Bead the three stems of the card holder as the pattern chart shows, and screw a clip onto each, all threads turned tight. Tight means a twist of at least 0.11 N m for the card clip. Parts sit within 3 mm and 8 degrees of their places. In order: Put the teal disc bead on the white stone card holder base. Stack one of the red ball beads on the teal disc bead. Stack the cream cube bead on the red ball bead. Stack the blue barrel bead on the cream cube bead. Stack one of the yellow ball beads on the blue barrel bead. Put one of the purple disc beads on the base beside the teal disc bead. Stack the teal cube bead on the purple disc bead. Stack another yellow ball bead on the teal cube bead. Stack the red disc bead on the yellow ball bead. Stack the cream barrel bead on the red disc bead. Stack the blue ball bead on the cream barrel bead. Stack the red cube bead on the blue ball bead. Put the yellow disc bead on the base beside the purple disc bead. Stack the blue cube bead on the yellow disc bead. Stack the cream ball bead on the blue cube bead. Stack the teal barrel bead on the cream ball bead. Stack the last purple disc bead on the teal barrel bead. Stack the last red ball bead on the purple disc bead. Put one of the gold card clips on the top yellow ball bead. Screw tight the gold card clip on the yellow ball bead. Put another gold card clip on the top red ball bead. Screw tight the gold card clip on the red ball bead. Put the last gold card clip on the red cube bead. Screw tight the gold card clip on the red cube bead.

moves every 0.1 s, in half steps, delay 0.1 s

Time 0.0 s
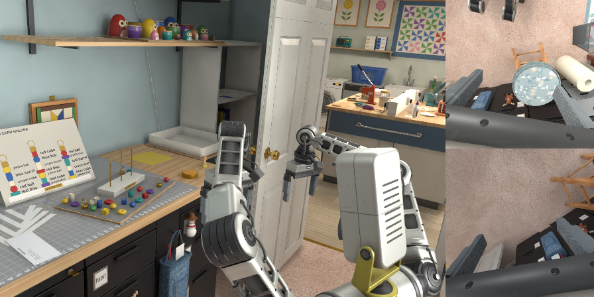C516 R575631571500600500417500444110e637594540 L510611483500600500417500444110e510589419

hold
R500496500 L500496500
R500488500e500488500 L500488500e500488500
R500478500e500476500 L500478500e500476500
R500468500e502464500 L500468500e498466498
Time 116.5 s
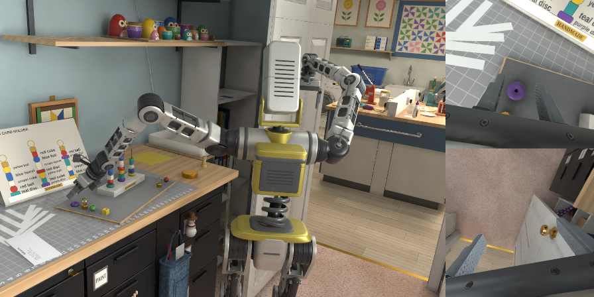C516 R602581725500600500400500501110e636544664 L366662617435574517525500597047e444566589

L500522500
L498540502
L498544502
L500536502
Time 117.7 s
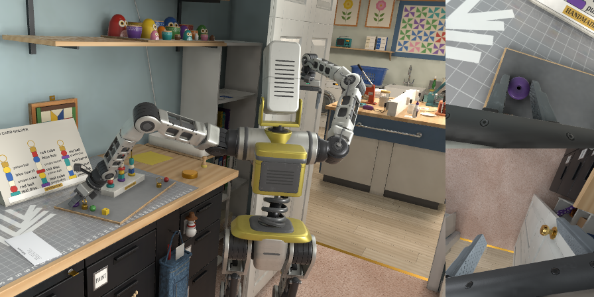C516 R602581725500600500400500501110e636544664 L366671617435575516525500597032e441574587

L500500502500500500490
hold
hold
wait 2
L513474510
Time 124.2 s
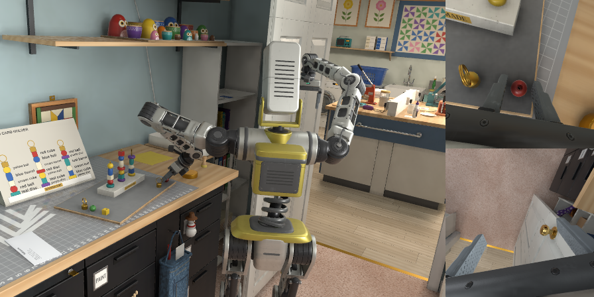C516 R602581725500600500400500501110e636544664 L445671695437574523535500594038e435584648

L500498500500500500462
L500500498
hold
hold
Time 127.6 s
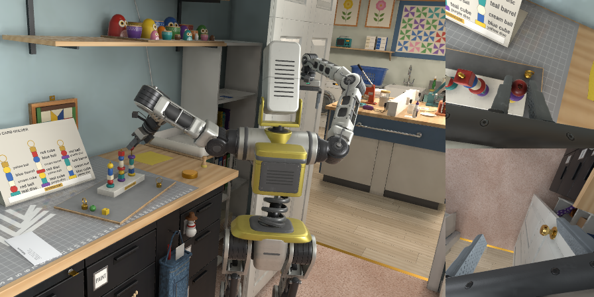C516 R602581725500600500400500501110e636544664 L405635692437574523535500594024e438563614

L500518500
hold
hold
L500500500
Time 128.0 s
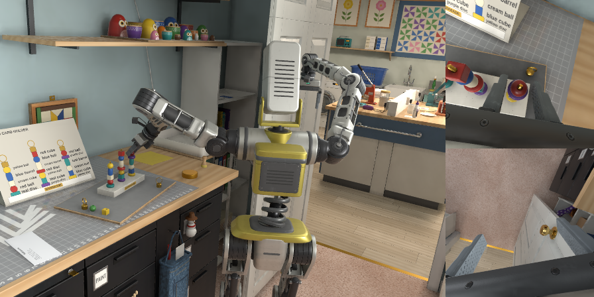C516 R602581725500600500400500501110e636544664 L405640692437575523535500594038e437565616

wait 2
L529490479498484498500
L552482456499462492500
L542486421500430486500
L518498389499404478500
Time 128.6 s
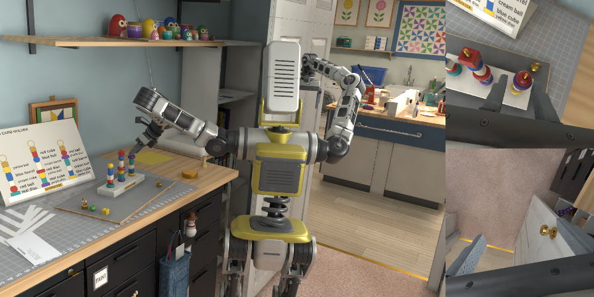C516 R602581725500600500400500501110e636544664 L411638688437576515523500597038e438564616

L498508377503390474500
L489514378507388475500
L482518385513386479500
L473522392516386482500
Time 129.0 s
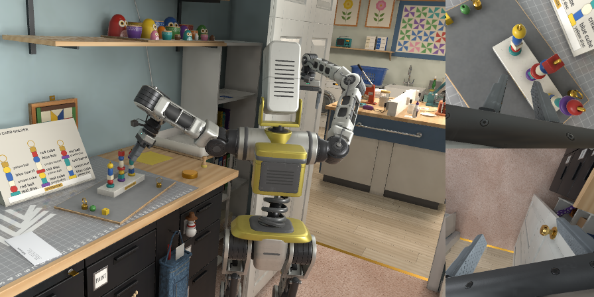C516 R602581725500600500400500501110e636544664 L412640664455586476451499587038e439562612

L464528401520388484500
L455530410522388489500
L450534417523388495500
L445536422524390501500
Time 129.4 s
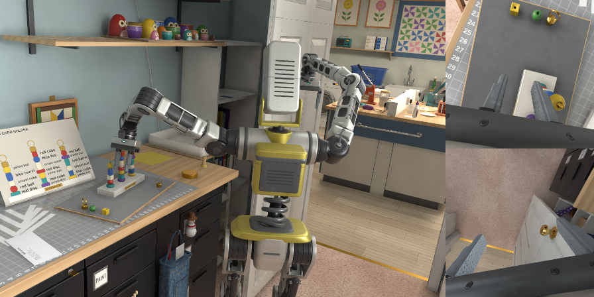C516 R602581725500600500400500501110e636544664 L404645643492594467403500523038e440563604

L441534422523390507500
L437534421523390511500
L435534423520392517500
L435532425516394520500e501514480
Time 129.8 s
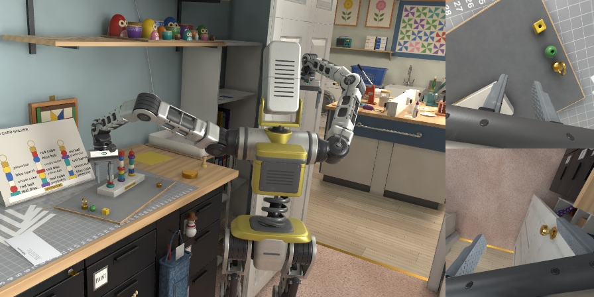C516 R602581725500600500400500501110e636544664 L392653626510599486417500444038e440567597

L444528432510408517500e500510488
L456522446506430515500
L476512471503462510500
hold
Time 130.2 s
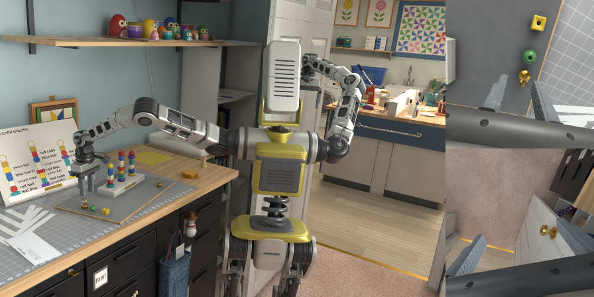C516 R602580725500600500400500501110e636544664 L380659612502600500470500404038e440570593

hold
hold
L500530502500500500500
L500558502
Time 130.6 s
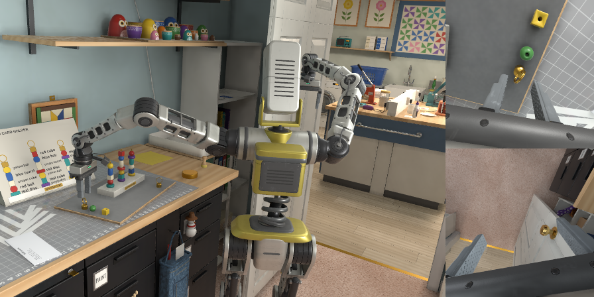C516 R603581725500600500400500501110e636544664 L379659611500600500476500403038e440570593

L500566502
L500552500
L502528500
L500510500
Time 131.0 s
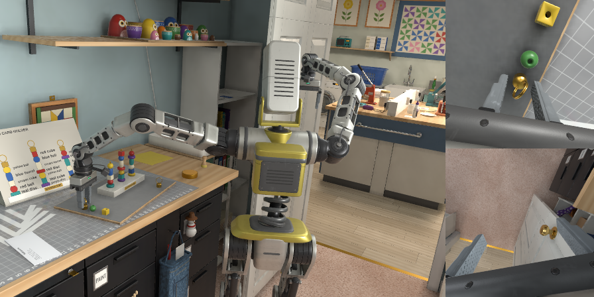C516 R602581725500600500400500501110e636544664 L379671611500600500476500403038e437577594

hold
L500500500500500500462
hold
hold
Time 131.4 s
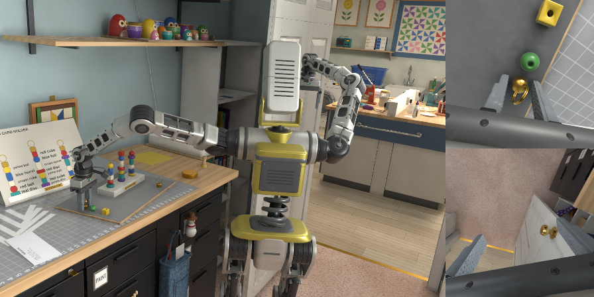C516 R602581725500600500400500501110e636544664 L379672611500600500476500403022e437577594

hold
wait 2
L501466504500484500500
L505432511500464500500
L512418534500432500500
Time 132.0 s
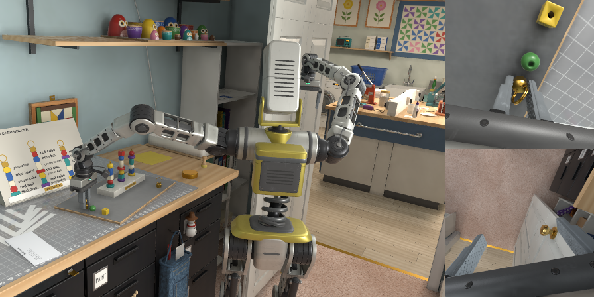C516 R602581725500600500400500501110e636544664 L379670612500600500480500402022e437576594

L521422559500406500500e517434540
L527432576500392500500e517432557
L530440582500388500500e519440559
L530444582502388500500e520446561
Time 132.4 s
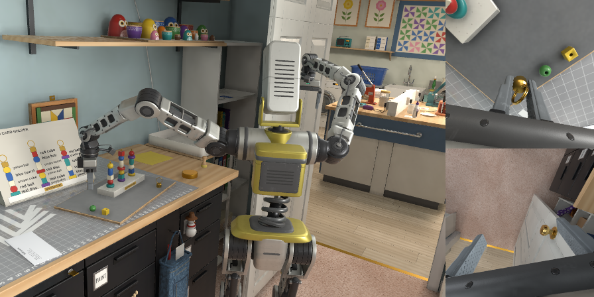C516 R602581725500600500400500501110e636544664 L383654622499600499541499409022e442562601

L528446582502388500500e522452561
L528448582502390500500e519466543
L528450578502392500500e514480518
L524456566500406500500e508492501
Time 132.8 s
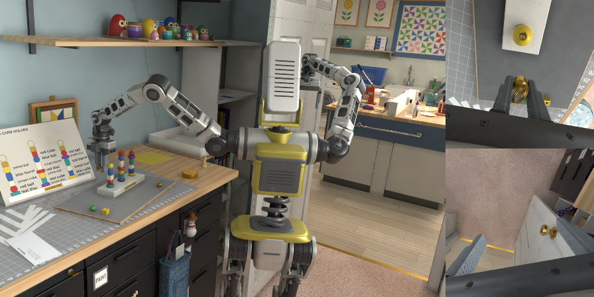C516 R602581725500600500400500501110e636544664 L389642640500600499594500467022e446552613

L518464551500426500500e501498496
L508478531502456500500e499500496
hold
L500500500
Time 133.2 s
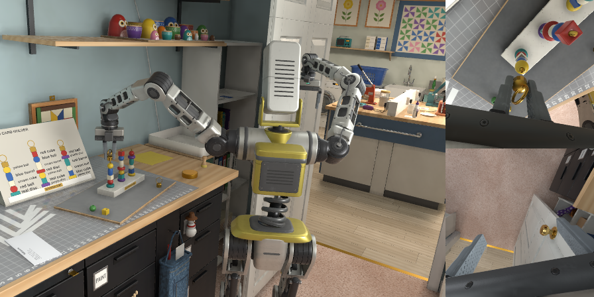C516 R602580725500600500400500501110e636544664 L393634651500600499598500520022e447550613

hold
L500500500500498500500
L499500504500482500500e494506497
L499502510500462500500e491512495
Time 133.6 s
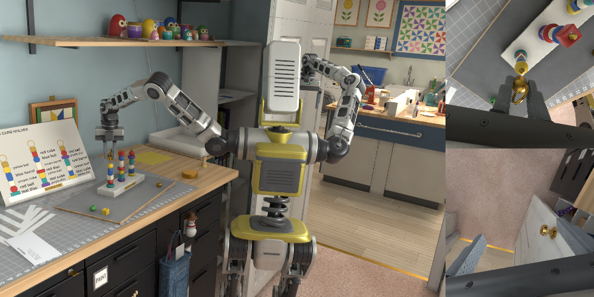C516 R602581725500600500400500501110e636544664 L393634651500600500598500521022e447551613

L496504514500446500500e490514499
L496506514500438500500
L499508510500452500500
L499512506500472500500
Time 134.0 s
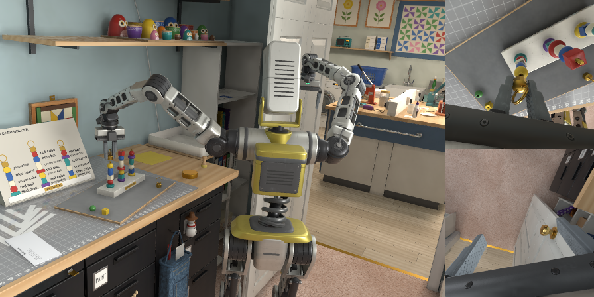C516 R602581725500600500400500501110e636544664 L393635654500600500584500554022e446553613

L500516502
L500516500
L500510500500500500500
L500504500
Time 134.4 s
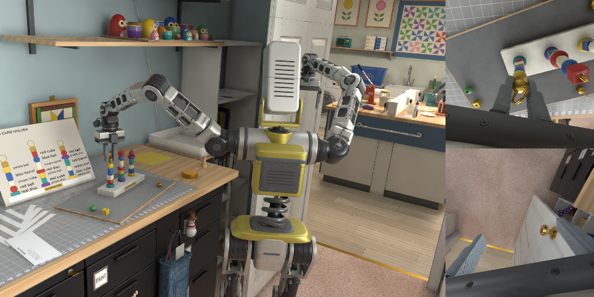C516 R602580725500600500400500501110e636544664 L393638654500600500577500564022e445553615

hold
hold
L500502502500546500500
L500502502500592500500
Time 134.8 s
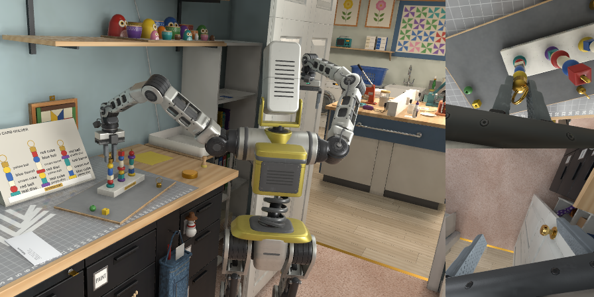C516 R603581725500600500400500501110e636544664 L393639654500600500579500562022e445553615

L500502502500614500500
L500502500500616500500e487524472
L500502502500614500500
L500502502500614498500
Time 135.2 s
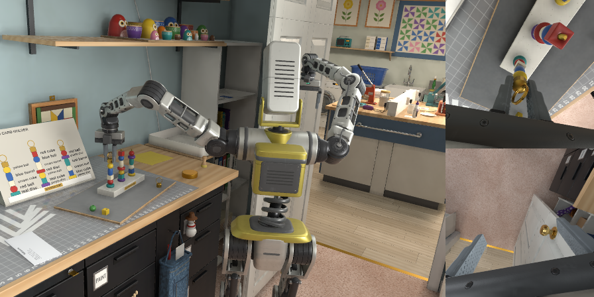C516 R602581725500600500400500501110e636544664 L393639654500600500600500496022e442558609

L500502502500614498500
L500502502500614500500
L500502502500614498500e492522483
L500502502500614498500
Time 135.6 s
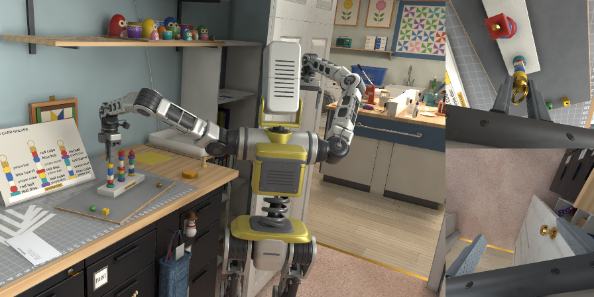C516 R602581725500600500400500501110e636544664 L393639654500600500556500417022e440564604

L500502502500614498500
L500502502500614500500
L500502502500614500500
L500502502500614498500
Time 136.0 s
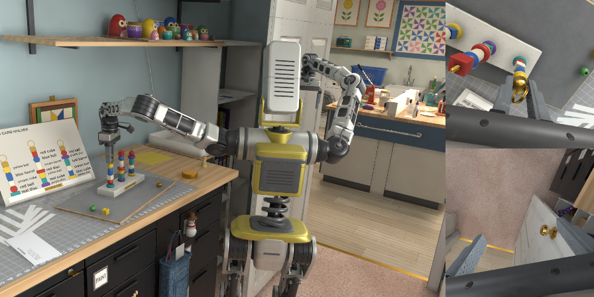C516 R603581725500600500400500501110e636544664 L393639654500600500476500403022e438569600

L500502502500614498500
L500502502500614500500
L500502502500614500500
L500502502500614500500
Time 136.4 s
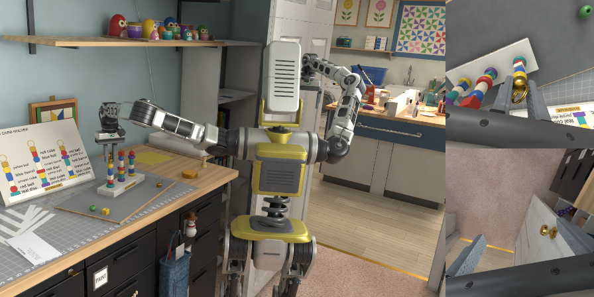C516 R603581725500600500400500501110e636544664 L393639654500600500412500453022e437573598

L500502502500614498500
L500502502500614498500
L500502502500614498500
L500502502502616500500
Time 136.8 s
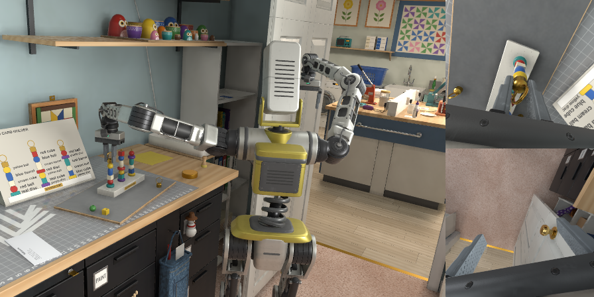C516 R603581725500600500400500501110e636544664 L393639654500600499406500534022e436577597

L500502502502616498500
L500502502500614498500
L500502502500614500500
L500502502500614500500
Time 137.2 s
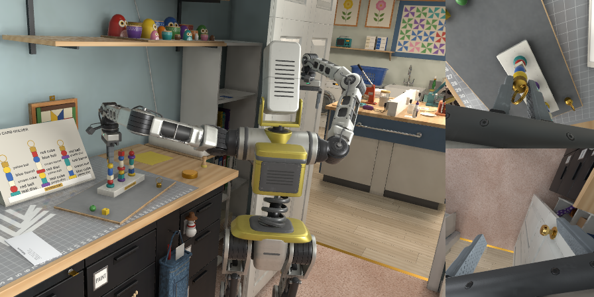C516 R603580725500600500400500501110e636544664 L393639654500600500453500588022e435580596

L500502502500614500500
L500502502500606500514
L500502502500568500500
L500502500500526500500
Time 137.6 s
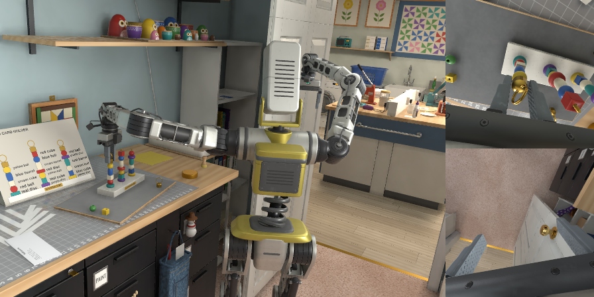C516 R603580725500600500400500501110e636544664 L393639654500600500532500595026e435582596

hold
L500498498500492500500
L500500500500452500500
L500500500500410500500
